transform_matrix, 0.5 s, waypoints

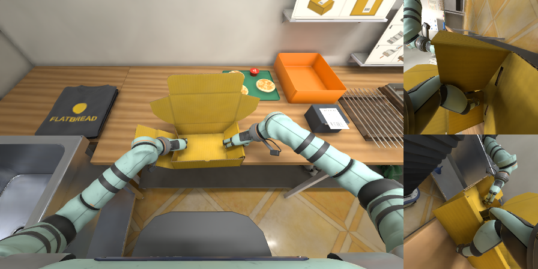R 433 -140 854, 26 2 -97, -5 100 0, 51, tips 13 12 105, 18 76 106, 3 76 105. L 454 91 847, 66 8 -75, -11 99 0, 0, tips 15 -34 103, 18 -43 106, 3 -41 104. Base. Head 0 52. Camera 97 -2 1426, 57 0 -82, 0 -100 0
right matrix: -0.965 -0.051 0.259 0.433 -0.048 0.999 0.018 -0.140 -0.259 0.005 -0.966 0.854; gripper: 0.051; thumb: 0.013 0.012 0.105; index: 0.018 0.076 0.106; middle: 0.003 0.076 0.105
left matrix: -0.747 -0.111 0.656 0.454 -0.081 0.994 0.076 0.091 -0.660 0.004 -0.751 0.847; gripper: 0.000; thumb: 0.015 -0.034 0.103; index: 0.018 -0.043 0.106; middle: 0.003 -0.041 0.104
base: 0.000 0.000 0.000
head: -0.002 0.906

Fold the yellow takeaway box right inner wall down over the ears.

right matrix: -0.965 -0.051 0.258 0.434 -0.049 0.999 0.016 -0.141 -0.259 0.003 -0.966 0.851; gripper: 0.036; thumb: 0.013 0.019 0.104; index: 0.018 0.067 0.105; middle: 0.003 0.070 0.105
left matrix: -0.723 -0.107 0.682 0.454 -0.078 0.994 0.074 0.093 -0.686 0.001 -0.727 0.837; thumb: 0.018 -0.066 0.083; index: 0.014 -0.018 0.091; middle: 0.005 -0.031 0.098
